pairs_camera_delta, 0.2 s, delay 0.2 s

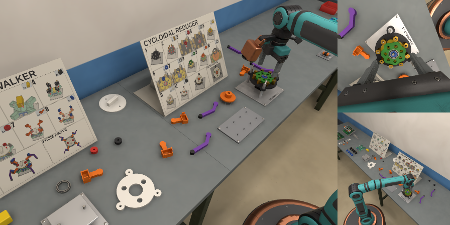R 419 -188 1142, -8 72 69, 38 66 -65, 85. Base. Camera 741, 7 -72 -69

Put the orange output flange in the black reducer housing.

position x=-67 y=+17 z=-31 rotation rx=-0.2 ry=+1.1 rz=+0.9 | base forward=+0 left=+0 turn_left=+0.0
